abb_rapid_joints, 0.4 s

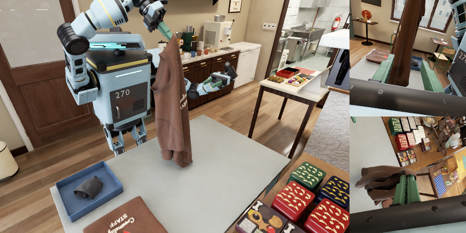R joints 150 11 -89 68 -76 82 155, 472 9 1526, 67 26 -69, 74 -14 66, 2. L joints 53 35 4 82 120 -99 -50, 472 294 1249, 3 -100 -6, -100 -3 0, 53. Torso joints 514. Base. Camera 1108 -526 1649, -64 57 -51, 66 75 0
T_ROB_R: MoveAbsJ [149.6,10.9,-88.6,67.6,-76.1,82.5,155.1], vmax, fine, tool0;
T_ROB_R: g_MoveTo 2.2;
T_ROB_L: MoveAbsJ [53.2,34.9,4.1,82.4,120.3,-98.7,-49.9], vmax, fine, tool0;
T_ROB_L: g_MoveTo 52.9;
Set_torso [513.7];
Set_base [0.0,0.0,0.0];

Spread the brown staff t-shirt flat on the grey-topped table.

T_ROB_R: MoveAbsJ [147.2,8.8,-83.3,66.5,-84.7,89.0,154.2], vmax, fine, tool0;
T_ROB_R: g_MoveTo 0.0;
T_ROB_L: MoveAbsJ [49.8,34.1,4.7,81.3,120.1,-99.8,-53.7], vmax, fine, tool0;
Set_torso [515.1];
Set_base [-0.1,0.0,0.0];
